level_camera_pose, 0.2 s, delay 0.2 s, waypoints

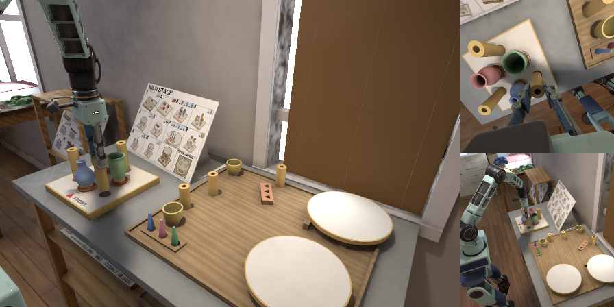R -379 392 758, 0 100 -1, 70 -1 -71, 30. Base. Camera 539, 1 44 90, 100 -2 0
R405598439500600499570499429030 B500500500

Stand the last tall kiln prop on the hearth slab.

R405600439499600498570499429020
